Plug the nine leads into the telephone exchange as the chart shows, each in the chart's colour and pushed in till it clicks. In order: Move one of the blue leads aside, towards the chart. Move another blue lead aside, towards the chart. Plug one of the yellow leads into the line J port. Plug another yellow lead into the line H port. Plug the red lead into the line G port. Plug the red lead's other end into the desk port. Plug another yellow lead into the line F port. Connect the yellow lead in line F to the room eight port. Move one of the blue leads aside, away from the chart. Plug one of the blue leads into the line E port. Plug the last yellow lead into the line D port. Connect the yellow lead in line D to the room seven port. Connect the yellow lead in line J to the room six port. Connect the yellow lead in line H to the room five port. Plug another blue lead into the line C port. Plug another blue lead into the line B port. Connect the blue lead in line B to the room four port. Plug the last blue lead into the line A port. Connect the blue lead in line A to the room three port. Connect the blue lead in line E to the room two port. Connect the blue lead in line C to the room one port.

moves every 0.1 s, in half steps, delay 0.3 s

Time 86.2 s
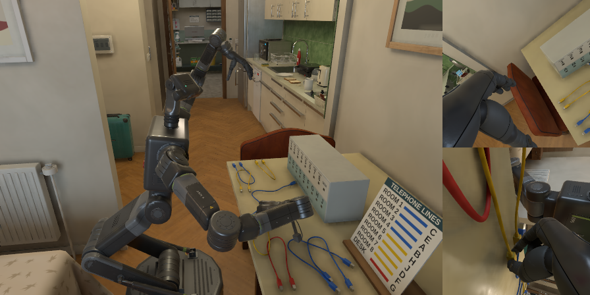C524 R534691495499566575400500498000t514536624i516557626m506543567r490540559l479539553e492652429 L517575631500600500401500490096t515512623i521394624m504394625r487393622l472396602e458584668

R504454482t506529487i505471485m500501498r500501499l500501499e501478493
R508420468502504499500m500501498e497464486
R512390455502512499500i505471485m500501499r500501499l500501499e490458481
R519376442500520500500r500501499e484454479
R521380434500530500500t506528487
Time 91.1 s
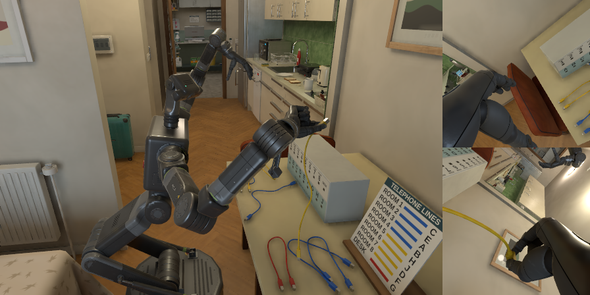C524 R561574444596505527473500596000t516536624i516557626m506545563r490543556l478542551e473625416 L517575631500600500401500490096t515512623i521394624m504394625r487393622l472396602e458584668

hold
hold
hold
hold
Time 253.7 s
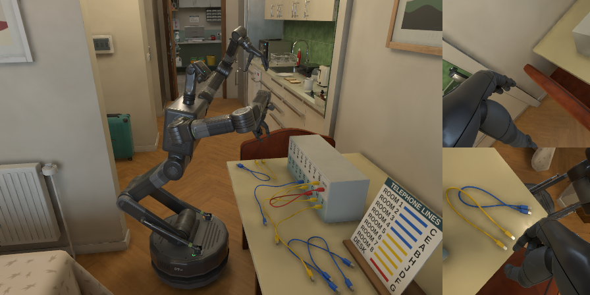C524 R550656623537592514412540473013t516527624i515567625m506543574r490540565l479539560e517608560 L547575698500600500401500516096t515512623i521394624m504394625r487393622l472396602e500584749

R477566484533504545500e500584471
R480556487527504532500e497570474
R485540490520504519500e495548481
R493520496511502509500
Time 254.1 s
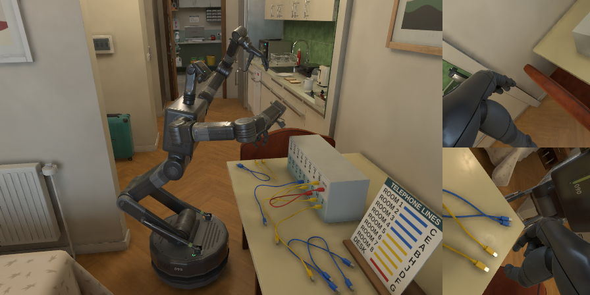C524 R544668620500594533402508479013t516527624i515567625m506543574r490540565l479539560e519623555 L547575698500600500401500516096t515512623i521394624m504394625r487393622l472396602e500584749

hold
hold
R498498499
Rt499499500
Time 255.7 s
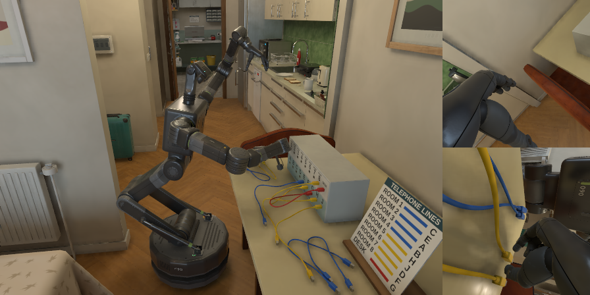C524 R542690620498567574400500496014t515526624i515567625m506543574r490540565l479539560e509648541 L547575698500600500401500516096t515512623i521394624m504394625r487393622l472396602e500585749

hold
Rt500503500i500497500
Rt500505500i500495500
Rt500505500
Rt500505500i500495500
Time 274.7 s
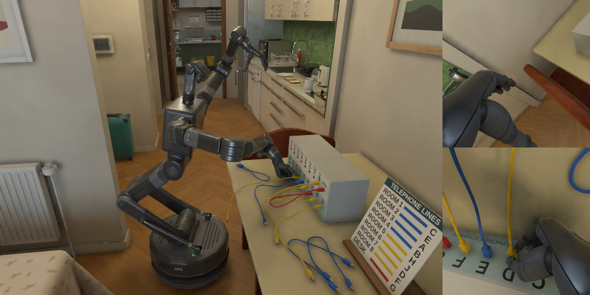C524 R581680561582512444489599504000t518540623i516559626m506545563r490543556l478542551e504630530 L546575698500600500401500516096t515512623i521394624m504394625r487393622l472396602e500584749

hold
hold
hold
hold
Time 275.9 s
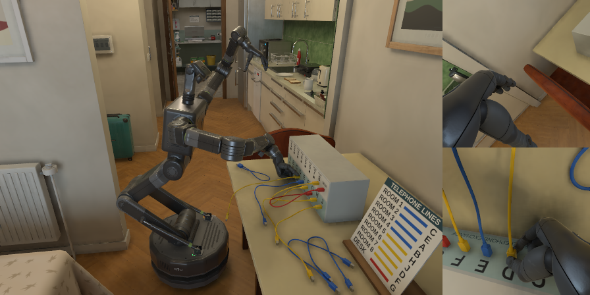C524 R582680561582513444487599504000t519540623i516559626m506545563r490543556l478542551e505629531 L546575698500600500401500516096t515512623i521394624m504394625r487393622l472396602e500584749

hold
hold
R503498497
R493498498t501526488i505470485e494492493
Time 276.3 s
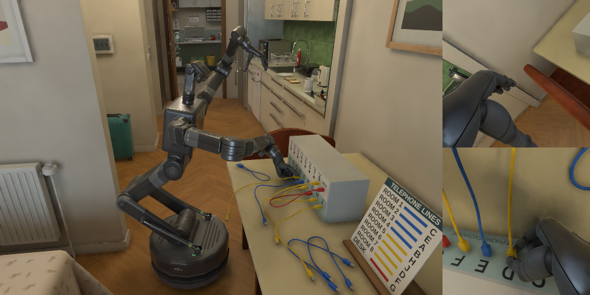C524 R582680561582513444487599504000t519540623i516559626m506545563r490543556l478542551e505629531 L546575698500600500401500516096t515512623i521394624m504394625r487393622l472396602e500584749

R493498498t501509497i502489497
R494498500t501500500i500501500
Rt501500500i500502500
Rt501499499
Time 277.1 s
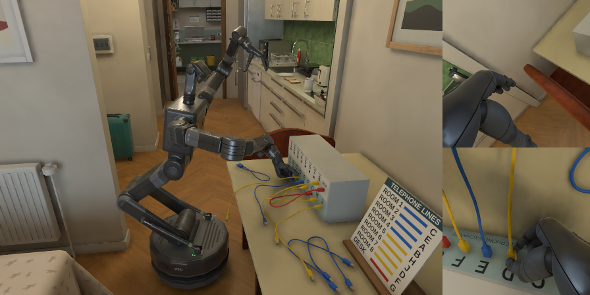C524 R581680561582513445488599504002t518537623i516562626m506545563r490543556l478542551e504628530 L547575698500600500401500516096t515512623i521394624m504394625r487393622l472396602e500584749

Rm500499504r500497504l501497504
Rm500499507r500498506l501498505
Ri500499500m500500505
R494498502m500500505
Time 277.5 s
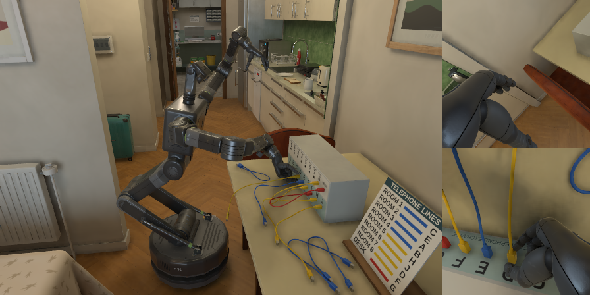C524 R581680560582513445488599504013t516528624i515568626m506544567r490542559l478541554e504628530 L547575698500600500401500516096t515512623i521394624m504394625r487393622l472396602e500584749

R482496509r500500502l501500502
R465490516500498500500
R439470519500488500500
R415452515500476500500
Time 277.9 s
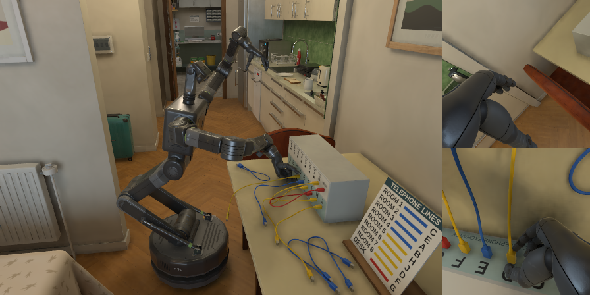C524 R580680561582513445487599504013t516527624i515567626m506543573r490540565l478539559e504628530 L547575698500600500401500516096t515512623i521394624m504394625r487393622l472396602e500584749

R405434501499462498500
R404424489500454500500
R406420482500450500500
R410422481500452500500
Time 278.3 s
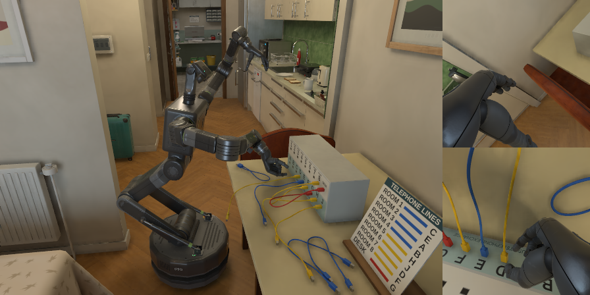C524 R567673565589513456487599503013t516527624i515567626m506543574r490540566l479539560e498626524 L547575698500600500401500516096t515512623i521394624m504394625r487393622l472396602e500584749

R423432484500458500500
R445450490500468500500
R472470495500482500500
hold
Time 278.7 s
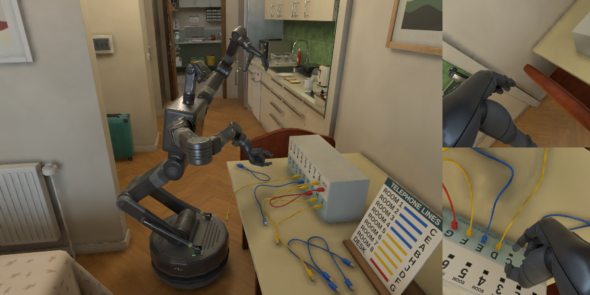C524 R546655563599513492487599498013t516527624i515567626m506543574r490540566l479539560e464620505 L547575698500600500401500516096t515512623i521394624m504394625r487393622l472396602e500584749

hold
hold
hold
hold
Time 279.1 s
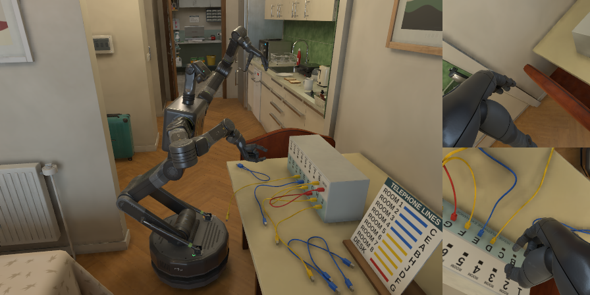C524 R542652563599513500487599497013t516527624i515567626m506543574r490540566l479539560e456621503 L547575698500600500401500516096t515512623i521394624m504394625r487393622l472396602e500584749

B499497495
B495490482
B490481464
B485472449
B482467441
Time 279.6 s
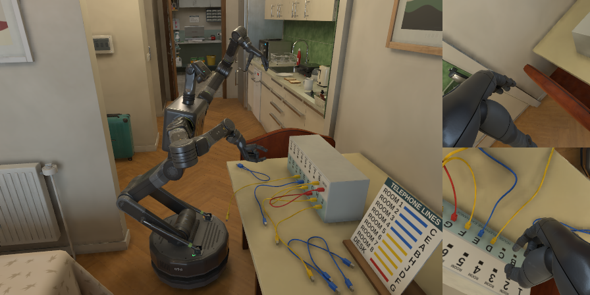C524 R541652561599513499487599497013t516527624i515567626m506543574r490540566l479539560e453621501 L548576697500600500402500517096t515512623i521394624m504394625r487393622l472396602e501584746

B482467440
B484472447
B489479460
B494489478
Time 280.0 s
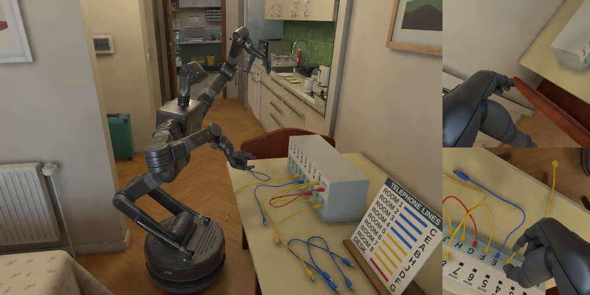C524 R522652538598513486487599499013t516527624i515567626m506543574r490540566l479539560e428621492 L546575672500600500405500530096t515512623i521394624m504394625r487393622l472396602e506584729

R506498506498500501500
hold
hold
hold
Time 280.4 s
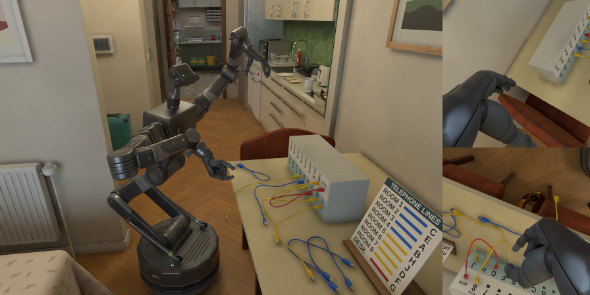C524 R501652520596513474487599501013t516527624i515567626m506543574r490540566l479539560e404621485 L541575649500600500409500542096t515512623i521394624m504394625r487393622l472396602e510585712

hold
hold
hold
hold
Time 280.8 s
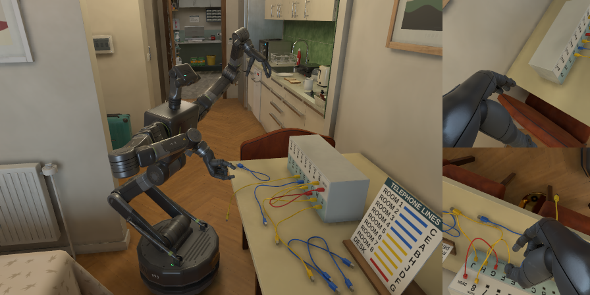C524 R503652521596513474487599500013t516527624i515567626m506543574r490540566l479539560e404621486 L543576651500600500409500542096t515512623i521394624m504394625r487393622l472396602e510584712

R500500504510510501500t500498501i500501500
R501502509522522501500
R502502515531534501500
R503502517536544502500
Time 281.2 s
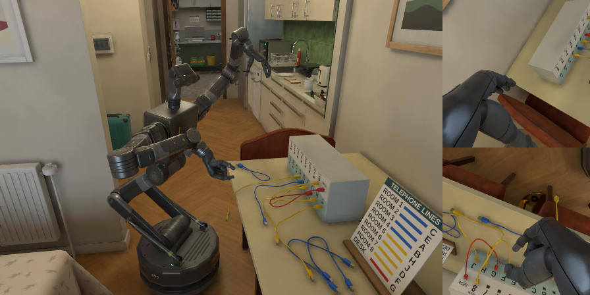C524 R502652520596513474487599501013t516527624i515567626m506543574r490540566l479539560e405621486 L543575650500600500409500542096t515512623i521394624m504394625r487393622l472396602e510584712

R502502520539548503500
R502502520539550503500
R504502519536552502500
R503500517535554500500e554480512
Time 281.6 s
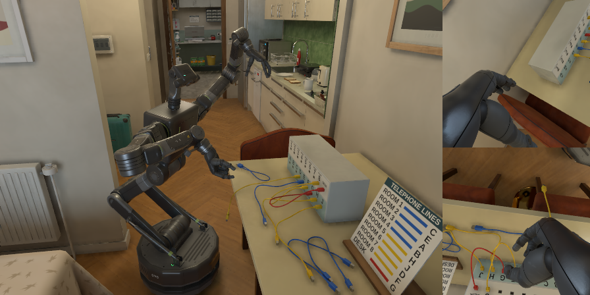C524 R503653522587521456488596524016t515525625i515568626m506543574r490540566l479539560e413618486 L542575650500600500409500542096t515512623i521394624m504394625r487393622l472396602e510584712

R503498517532554500500e550480514
R503498517530556499500e550486514
R504498519528558500500e550486514
R503498517526558501500
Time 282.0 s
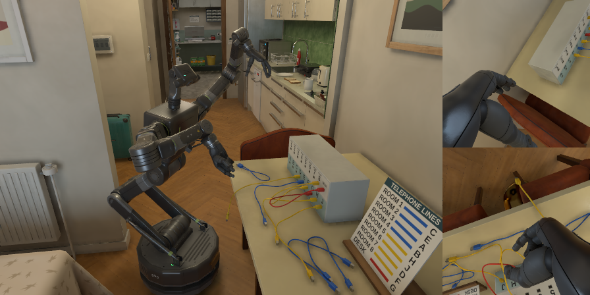C524 R503654525565538434502586551016t515525625i515568626m506544574r490540566l479539560e425615488 L543575650500600500409500542096t515512623i521394624m504394625r487393622l472396602e510584712

R505498516524558497500
R505498516521558497500
R504498514520560498500
R504500514517560497500
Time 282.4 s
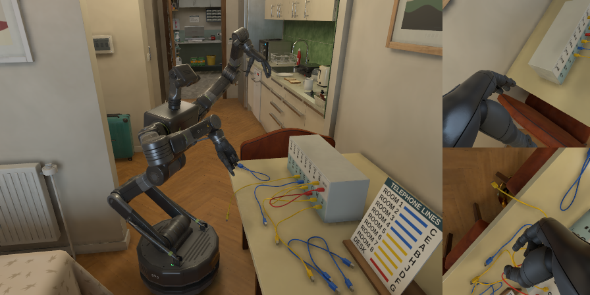C524 R503655528534553422526574562016t515525625i515568626m506544574r490540566l479539560e436612491 L543576650500600500409500542096t515512623i521394624m504394625r487393622l472396602e510585712

R504502514515562494500e531490517
R504502514513562495500
R503502512510562494500
R503504512509562492500
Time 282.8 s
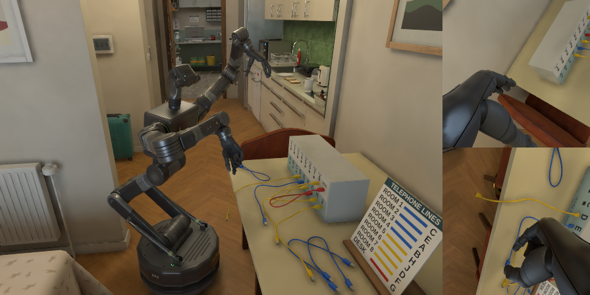C524 R503655532500564423554565554016t515525625i515568626m506544574r490540566l479539560e444611495 L543575650500600500409500542096t515512623i521394624m504394625r487393622l472396602e510585712

R503506512506562490500
R504506511505562488500e520482518
R502508511502562487500e516472519
R502508511502562487500e516468519
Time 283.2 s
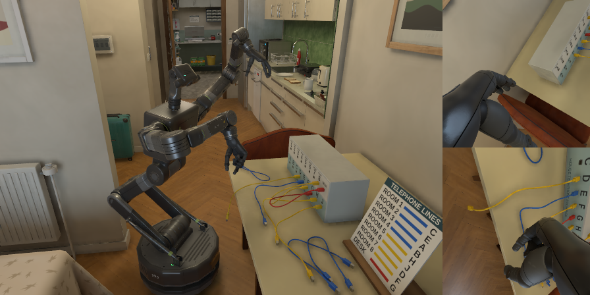C524 R503657535470571436577558528016t515525625i515568626m506544574r490540566l479539560e451610498 L543575650500600500409500542096t515512623i521394624m504394625r487393622l472396602e510585712

R502514511499562487500e516470523
R502512511497562483500e515474521
R499514510494560482500e516476523
R499518510494560482500e515478521
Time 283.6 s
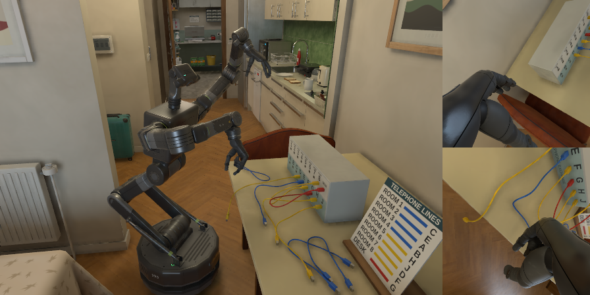C524 R503659538451575456586551491016t515525625i515568626m506544574r490540566l479539560e454605502 L543576650500600500409500542096t515512623i521394624m504394625r487393622l472396602e510585712

R499518510492560482500e517484520
R497520511491560480500e518478527
R499522510488558477500e518480527
R499522510486558476500e521490524
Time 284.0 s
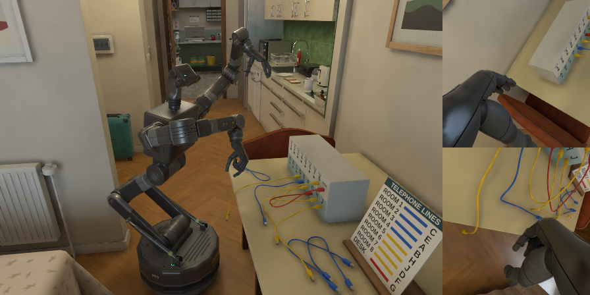C524 R503663542445581480576538447016t515525625i515568626m506544574r490540566l479539560e458599508 L543575650500600500409500542096t515512623i521394624m504394625r487393622l472396602e510584712

R497526511486558476500
R497526511485556474500
R495528512484554472500e526486536
R495526512483548475500e526482540
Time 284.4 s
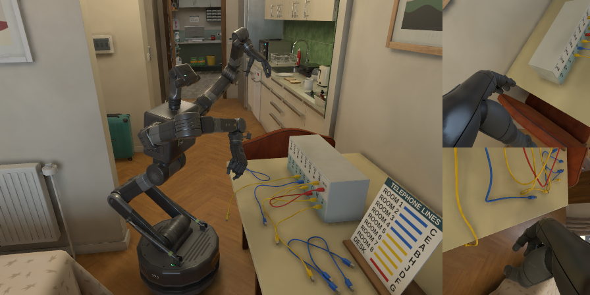C524 R504668544452588493554523419016t515525625i515568626m506544574r490540566l479539560e462596512 L543575650500600500409500542096t515512623i521394624m504394625r487393622l472396602e510584712

R496518509486538480500e522494529
R498512504492524486500e514502515
R498506501496512493500
hold
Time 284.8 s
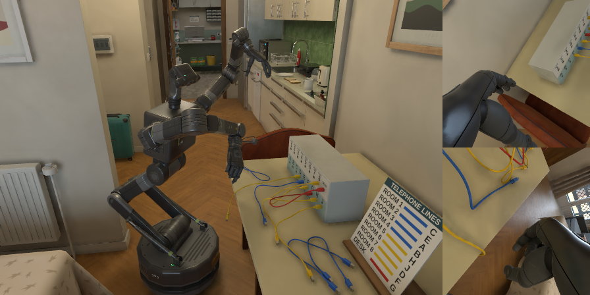C524 R504674547468595498521505402016t515525625i515568626m506544574r490540566l479539560e467595519 L543575650500600500409500542096t515512623i521394624m504394625r487393622l472396602e510584712

R497498499
hold
hold
hold
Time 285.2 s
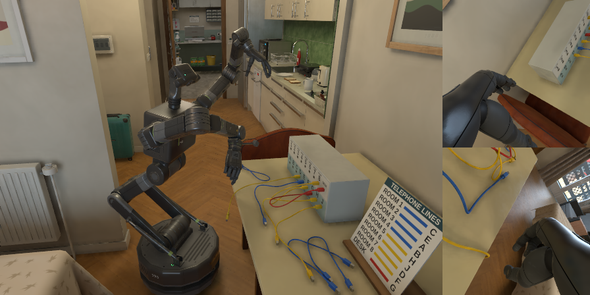C524 R504677548474596497510500400016t515525625i515568626m506544574r490540566l479539560e469595521 L543575650500600500409500542096t515512623i521394624m504394625r487393622l472396602e510584712

R499510498t500501500i500499500
R499524498502500499500
R501534497
R501538497
R501540497
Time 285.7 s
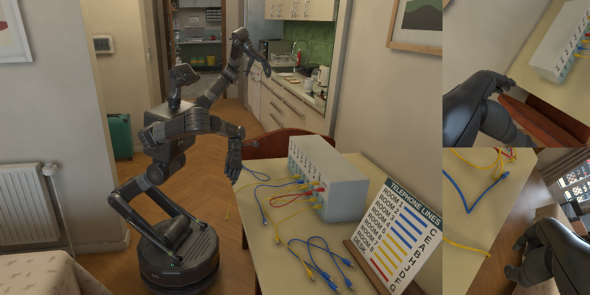C524 R504679548474596497510500400015t516526625i516567626m506544574r490540566l479539560e470597521 L543575650500600500409500542096t515512623i521394624m504394625r487393622l472396602e510584712

R502540499
R500536500
R497532499
R497522499
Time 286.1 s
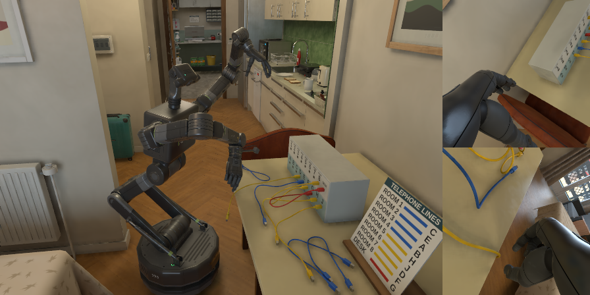C524 R505688548474596498510500400014t516526625i516567626m506543574r490540566l479539560e473602521 L543575650500600500409500542096t515512623i521394624m504394625r487393622l472396602e510584712

R497512499
R499504498
hold
hold
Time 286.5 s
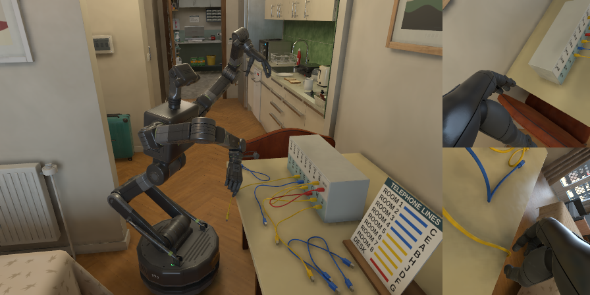C524 R505693548474597498510500400014t516526625i516567626m506543574r490540566l479539560e474605521 L543575650500600500409500542096t515512623i521394624m504394625r487393622l472396602e510584712

R497498499t499504500i499496500
Rt500506500i500494500
Ri500494500
Rt500506500i501493500
Rt500505500i501494500
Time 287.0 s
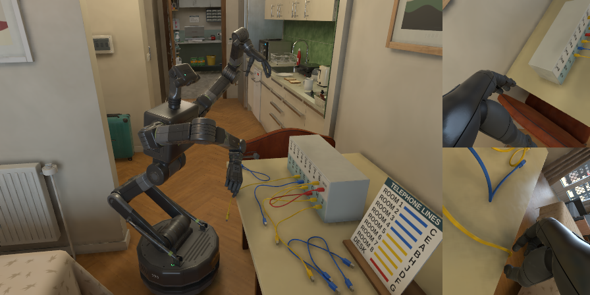C524 R505694547474597498510500400012t515528625i515565626m506544574r490540566l479539560e474606521 L543575650500600500409500542096t515512623i521394624m504394625r487393622l472396602e510584712

Rt500505500i501493500
Rt500506500i501493500
Rt500506499i501493499
Rt500506499i501493498
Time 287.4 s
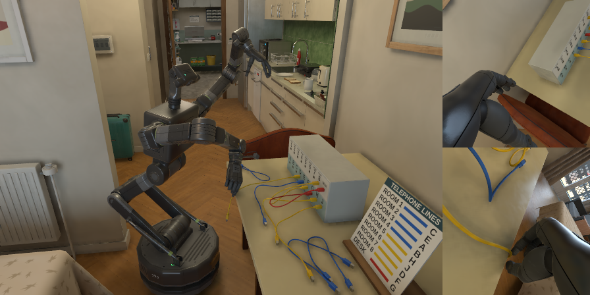C524 R505694547474597498510500400002t515534625i516558626m506544574r490540566l479539560e474606521 L543575650500600500409500542096t515512623i521394624m504394625r487393622l472396602e510584712

Rt500507499i501494498
hold
Rt500506498i501494498
Rt500512495i502486495m500500498r500500498l500500498
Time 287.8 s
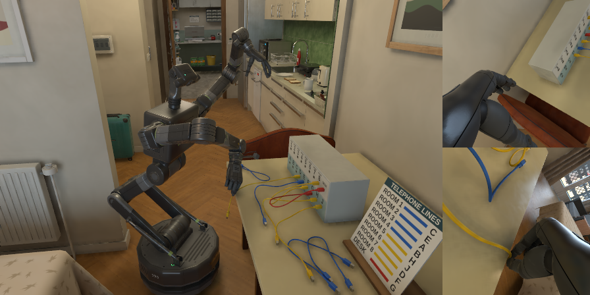C524 R505694547474597498510500400000t516539625i517553626m506544574r490540566l479539560e474606521 L543575650500600500409500542096t515512623i521394624m504394625r487393622l472396602e510584712

Rt501518493i503480492m500500497r500500497
Rt501519493i503480492m500500497l501500497
Rt501518493i503481492m500500497r500500497l501501497
Rm500500497r500500497
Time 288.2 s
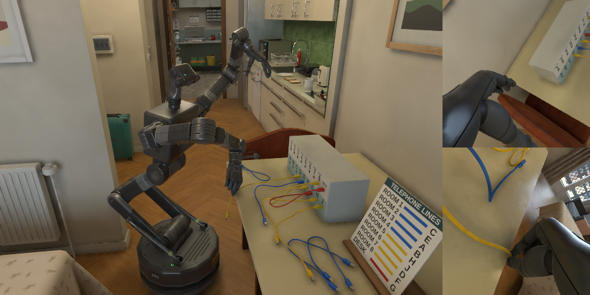C524 R505694547474597498510500400000t516540625i517553626m506544573r490540565l479539559e474606521 L543575650500600500409500542096t515512623i521394624m504394625r487393622l472396602e510584712

Rm500500497l500500498
Rm500500497r500500497l500500498
Rm500500497l500500498
Rm500500497r500501497l500501498
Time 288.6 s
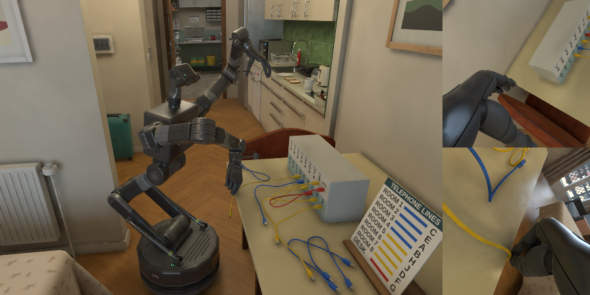C524 R505694547474597498510500400000t512544624i518550625m506544569r490540561l479540556e474606521 L543575650500600500409500542096t515512623i521394624m504394625r487393622l472396602e510584712

Rm500500497l500501498
Rm500501498r500501498l500501498
Rm500501498r500501499
Rm500501499r500501499l500501499
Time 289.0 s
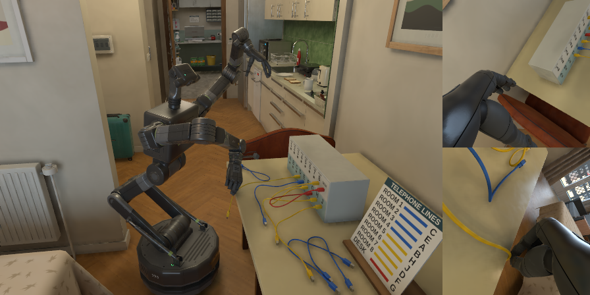C524 R505694547474597498510500400000t511543624i518550625m506544565r490540559l478540553e474606521 L543575650500600500409500542096t515512623i521394624m504394625r487393622l472396602e510584712

Rr500501499
Rr500501499
Rr499501499
hold
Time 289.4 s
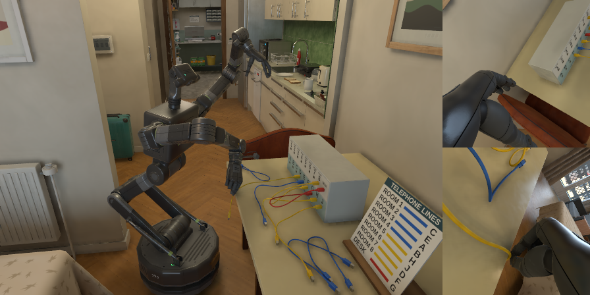C524 R505694547474597498510500400000t511543624i518550625m506545563r490542557l478541551e474606521 L543575650500600500409500542096t515512623i521394624m504394625r487393622l472396602e510584712

hold
Rr500501500
hold
hold
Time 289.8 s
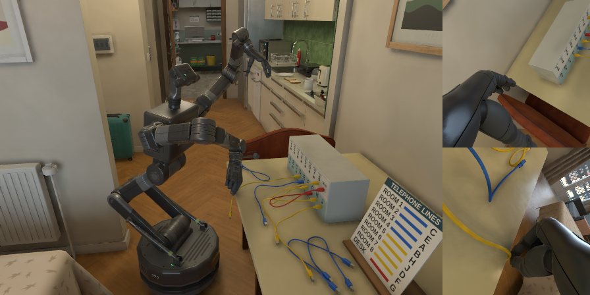C524 R505694547474597498510500400000t511543624i518550625m506545563r490543556l478542551e474606521 L543575650500600500409500542096t515512623i521394624m504394625r487393622l472396602e510584712

hold
hold
hold
hold
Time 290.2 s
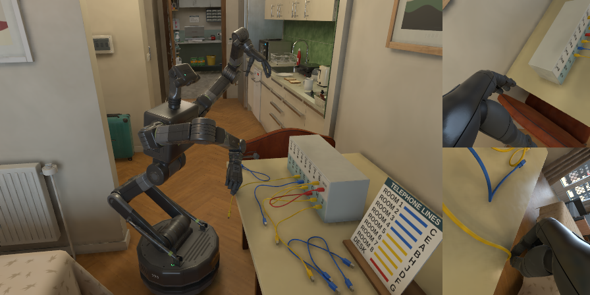C524 R505694547474597498510500400000t511543624i518550625m506545563r490543556l478542551e474606521 L543575650500600500409500542096t515512623i521394624m504394625r487393622l472396602e510584712

hold
hold
hold
hold
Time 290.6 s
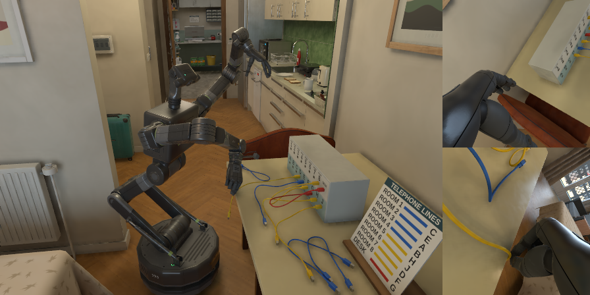C524 R505694547474597498510500400000t511543624i518550625m506545563r490543556l478542551e474606521 L543575650500600500409500542096t515512623i521394624m504394625r487393622l472396602e510584712

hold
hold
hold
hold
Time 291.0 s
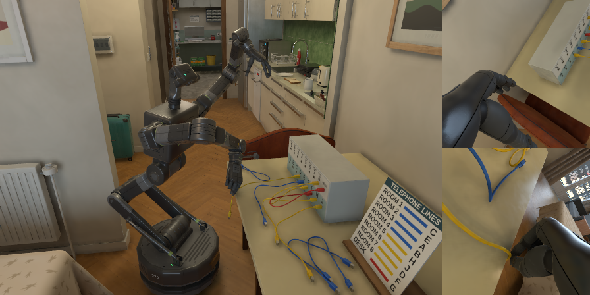C524 R505694547474597498510500400000t511543624i518550625m506545563r490543556l478542551e474606521 L543575650500600500409500542096t515512623i521394624m504394625r487393622l472396602e510584712

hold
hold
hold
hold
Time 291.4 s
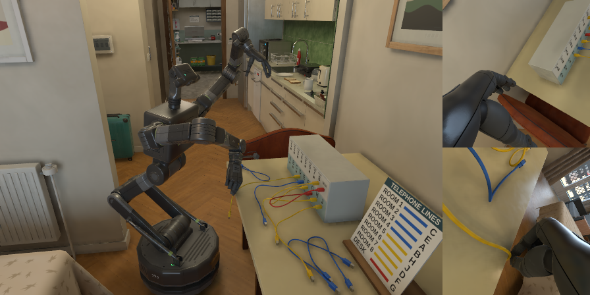C524 R505694547474597498510500400000t511543624i518550625m506545563r490543556l478542551e474606521 L543575650500600500409500542096t515512623i521394624m504394625r487393622l472396602e510584712

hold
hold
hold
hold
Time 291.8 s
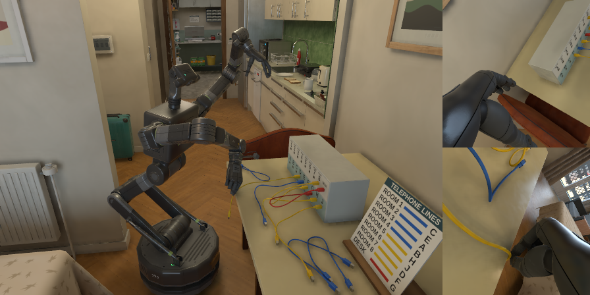C524 R505694547474597498510500400000t511543624i518550625m506545563r490543556l478542551e474606521 L543575650500600500409500542096t515512623i521394624m504394625r487393622l472396602e510584712

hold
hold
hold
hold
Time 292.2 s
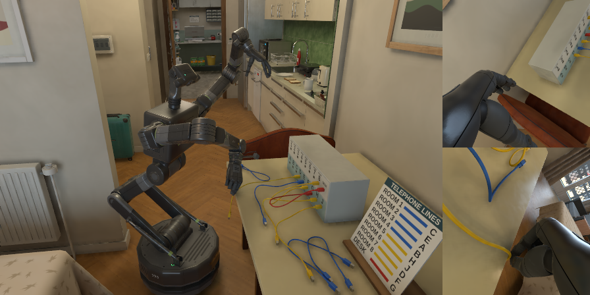C524 R505694547474597498510500400000t511543624i518550625m506545563r490543556l478542551e474606521 L543575650500600500409500542096t515512623i521394624m504394625r487393622l472396602e510584712

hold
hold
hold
R493498500500500493500t505514494i502485493
